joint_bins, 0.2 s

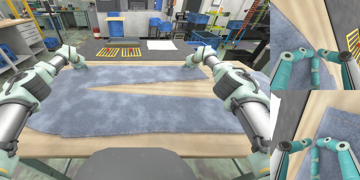R joints 88 23 -81 23 -119 50 -4, 846 -387 18, 74 -9 -66, -66 8 -75, 13, tips 0 -17 145, 12 6 144, -11 6 144. L joints 88 26 -81 33 -130 56 10, 835 386 18, 72 15 -68, 67 14 73, 10, tips 0 15 143, 11 -6 143, -11 -6 143. Torso joints 176. Base. Head 0 40. Camera 112 0 401, 76 0 -65, 0 -100 0

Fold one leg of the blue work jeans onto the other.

128 128 128 128 128 128 128 46 128 126 129 133 131 130 123 131 130 128 128 128 128 128 128 128 12 128 129 129 130 127 129 126 127 129 128 128 128 128 128 128
